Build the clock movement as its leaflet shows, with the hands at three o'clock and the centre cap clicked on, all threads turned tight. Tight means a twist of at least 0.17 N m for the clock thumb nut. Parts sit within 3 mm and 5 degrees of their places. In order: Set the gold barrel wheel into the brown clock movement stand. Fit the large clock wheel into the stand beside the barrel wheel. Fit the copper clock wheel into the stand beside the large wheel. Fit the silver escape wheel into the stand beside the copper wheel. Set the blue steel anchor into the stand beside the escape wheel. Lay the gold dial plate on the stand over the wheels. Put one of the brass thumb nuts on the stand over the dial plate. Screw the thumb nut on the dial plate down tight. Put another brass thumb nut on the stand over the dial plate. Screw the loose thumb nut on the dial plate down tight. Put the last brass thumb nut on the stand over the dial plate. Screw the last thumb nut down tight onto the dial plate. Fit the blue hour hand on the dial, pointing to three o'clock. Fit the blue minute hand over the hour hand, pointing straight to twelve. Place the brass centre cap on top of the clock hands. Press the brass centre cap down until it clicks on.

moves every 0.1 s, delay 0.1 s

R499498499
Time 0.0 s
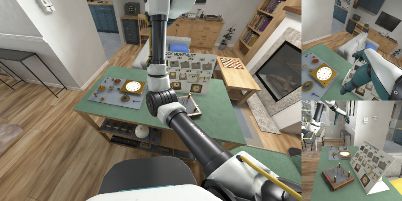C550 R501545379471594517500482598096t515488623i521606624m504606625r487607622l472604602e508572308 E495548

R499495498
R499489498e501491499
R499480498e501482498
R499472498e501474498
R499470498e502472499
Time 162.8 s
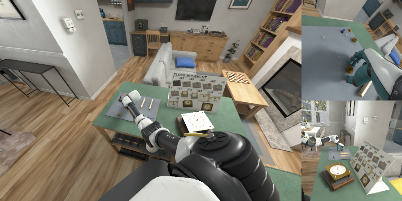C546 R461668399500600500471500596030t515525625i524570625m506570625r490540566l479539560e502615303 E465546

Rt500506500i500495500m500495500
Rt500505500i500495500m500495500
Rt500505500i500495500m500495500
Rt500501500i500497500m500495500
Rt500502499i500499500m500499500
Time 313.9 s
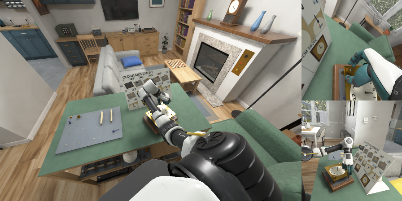C546 R525650385500600500599500512031t515523624i523569625m507569625r490540562l479539556e523618307 E465546

R500498499500499500500r500500502
R500498499500497500500t500501500r500500502l500500502
R501499498500485500500r500500502
R500499498500467500500r500500502l500500501
R500498498500452500500r500500502l501500501
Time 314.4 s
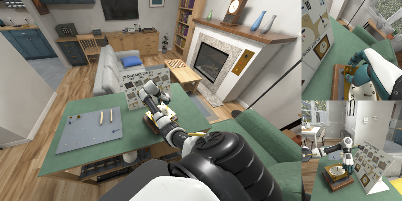C546 R525650385500600499594500533029t515525624i524569625m506568625r490540565l478539559e527621303 E465546

R500499498501444500500
R500498498501444500500
R499498498500448500500
R499498499500461500500
R498498499501480500500
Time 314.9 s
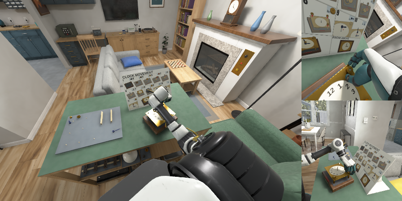C546 R525650386501600500535500594029t515525624i524569625m506569625r490540566l479539559e550625293 E465546

hold
hold
R499499499
hold
hold
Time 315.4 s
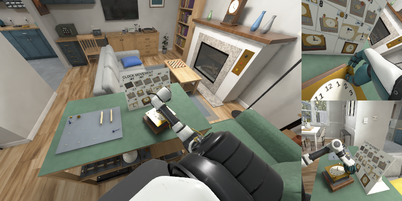C546 R525650385501600500530499595029t515525624i524569625m506569625r490540566l479539559e553624293 E465546

R500498500t500505500i500495500m500495500
hold
R499499500i500494500m500495500
Rt500499500i500494500m500495500
Ri500494500m500495500
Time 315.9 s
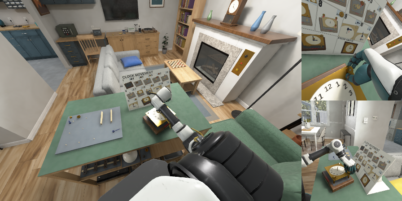C546 R525650386501600500530499595021t514527625i524563626m506563626r490540566l479539559e552624293 E465546

Ri500499500m500495500
Rt502515496i499494497m500495497r500500499l500500499
R499499499499500500500t503529490i498488495m500490494r500500497l500500497
Rt505538484i497483493m499485492
Rm499485492r500500497
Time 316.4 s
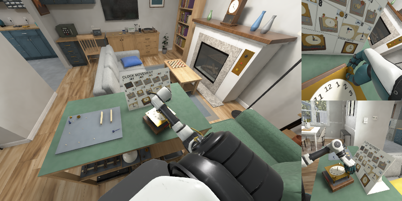C546 R524650386500600499530500595016t514529624i524560625m506560625r490540563l479540557e552624293 E465546

R499498500501502500500i497483493m499484492r500500497l501501498
R499498500501505500500i497482493l501501498
R499498500500510500500r500500497l501501498
R499498500500513500500m501486493r500501497l500500498
R499498500500510500500
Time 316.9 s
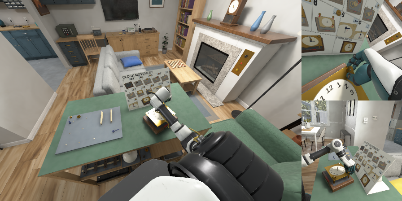C546 R524650386500600500541500591014t512530624i525560625m504559624r490540560l479541554e548625294 E465546

Rr500501497l500500498
hold
hold
R499498500500506500500t509532487i495484494m500487494r500501499l500501499
R499498500500511500500t508525491i496487495m500490496l500501499
R499498500500509500500t509528489i496485494m500489495
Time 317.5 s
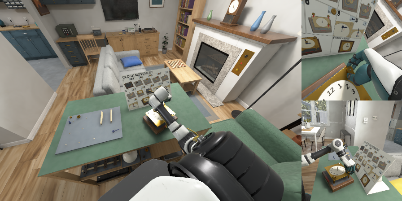C546 R525650386500600500549500587015t512530624i524560625m506559625r490541557l478541552e545626294 E465546

Rt510532487i497483494m499487494r499501499
Rt510535484i497481492m499485492
Rt511535484
Rr500501500
R498498500500504500500m499486493
R498498501500509500500
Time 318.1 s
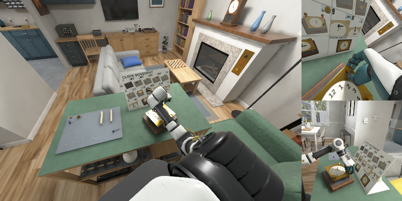C546 R525650386500600500554500584014t512530624i526560625m506559624r490543556l478542551e544626295 E465546

R498498501500510500500
Rt512535484i494482492
hold
Rt515535484
hold
R498498500500502500500
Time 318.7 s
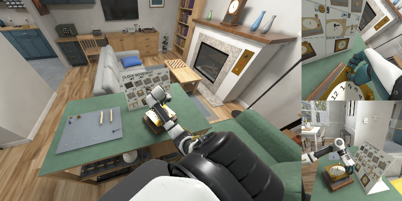C546 R525650386500600500562500579015t511530624i525560625m506559624r490543556l478542551e541626296 E465546

R498498500500507500500
R499498500500511500500
R499498500501508500500
hold
R499498500500501500500
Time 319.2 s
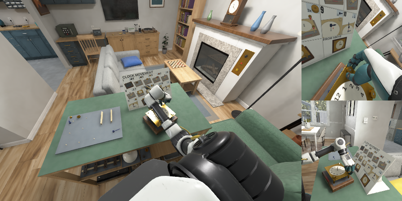C546 R525650386500600500569500572015t515530624i524559625m506560625r490543556l478542551e538625296 E465546

R500498500500501500500
hold
R499498500500503500500
R499498500500506500500
R500498500500507500500
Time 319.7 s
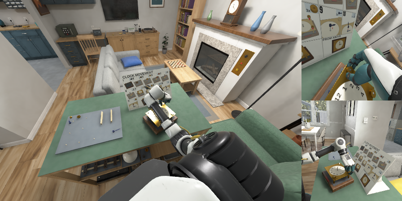C546 R525650386500600500572500570015t515530624i524559625m506560625r490543556l478542551e537625297 E465546

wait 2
Rt508527490i497486495m499488495
Rt503510498i499495499m500496499
Rt500499500i500501500m500501500
Rt500497500i500504500m500503500
Rt501496500i500506500m500505500
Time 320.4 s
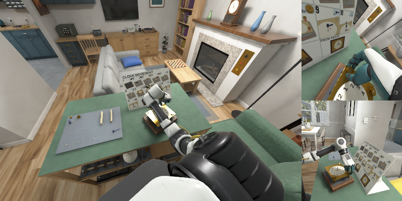C546 R525650386500600500574500567019t514527624i525560625m506561625r490543556l478542551e536625298 E465546

Rt501491500i500514500m500513500r500498503l500499501
Rt501491500i499511500m500510500r500497504l501498505
Rt501496500i499507500r500499505l500499504
Rr500499503l500499503
Rt500502500r500500502l500500502
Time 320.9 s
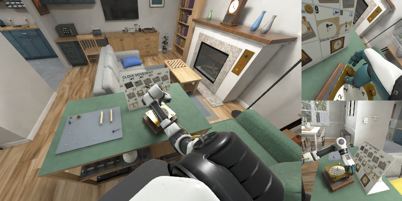C546 R525650386500600500574500567040t515518624i524573625m506573625r490541561l478540555e536625298 E465546

Rr500500502
Rr500500502l501500502
Rr500500502
Rr500500502l500500502
R499497499r500500502
R499491499r500500502
R499484499
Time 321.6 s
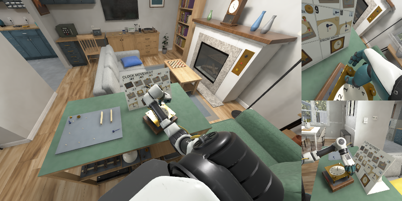C546 R525649386500600499574500567038t515520624i524573625m506573625r490541565l478540559e536625298 E465546

R497475498502498502500l501499501
R494472497503495506500
R487481496507487515500
R480496496511479523500
R475505494513475527500
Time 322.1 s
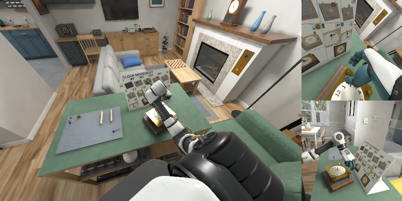C546 R519640386481598508562505579038t515520624i524573625m506573625r490540566l479539560e547624296 E465546

R474508494512475528500
R473509495512476528500
R473510495512475528500
R474510496512476527500
R479508497510481523500
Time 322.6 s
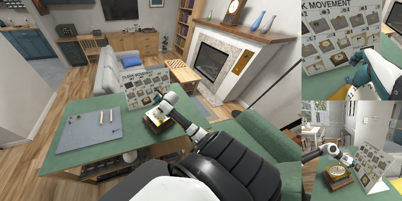C546 R504645384436576508519505598038t515520624i524573625m506573625r490540566l479539560e573618287 E465546

R486505499507487517500
R493502500504493509500
R497500500
hold
hold
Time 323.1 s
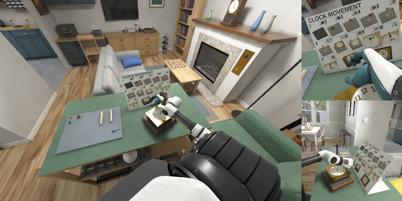C546 R500646383424565504506500600038t515520624i524573625m506573625r490540566l479539560e575617286 E465546

hold
hold
R498499500
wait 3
R499498499 B501502502
B505509508
